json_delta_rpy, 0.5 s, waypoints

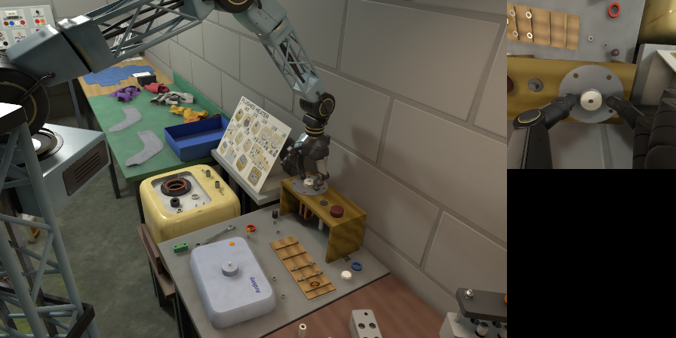R 640 -591 183, 0 0 -100, 74 67 0, 52, tips 0 -39 176, 30 122 159, 0 36 178, -30 125 157. Camera -456 -643 878, 83 19 -52, 23 -97 0

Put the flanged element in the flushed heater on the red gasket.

{"arm": {"position": {"x": 1.2, "y": -1.2, "z": -0.7}, "rotation": {"roll": -0.5, "pitch": 0.2, "yaw": -0.5}, "grip": 0.28, "thumb": {"thumb_x": 0.0, "thumb_y": 6.6, "thumb_z": 0.0}, "index": {"index_x": 0.0, "index_y": 3.0, "index_z": -2.0}, "middle": {"middle_x": 0.0, "middle_y": -6.5, "middle_z": 0.0}, "ring": {"ring_x": 0.0, "ring_y": -0.1, "ring_z": 0.1}}}
